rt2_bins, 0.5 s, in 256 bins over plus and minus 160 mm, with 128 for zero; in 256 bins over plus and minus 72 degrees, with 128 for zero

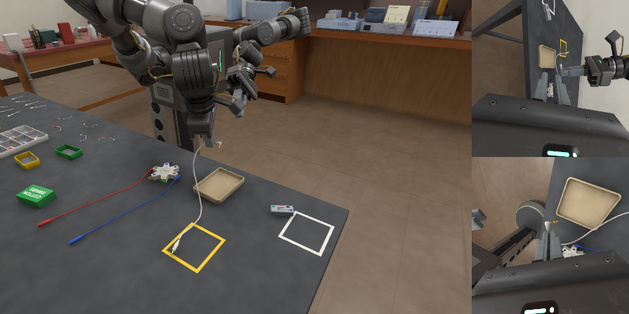R 491 -409 103, -14 32 -94, 49 -80 -34, 3. L 481 -275 135, 37 -77 -52, -17 -61 77, 13. Camera 900 -854 440, -50 68 -54, 81 59 0

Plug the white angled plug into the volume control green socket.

0 124 154 134 131 132 122 255 139 94 116 108 150 141 225
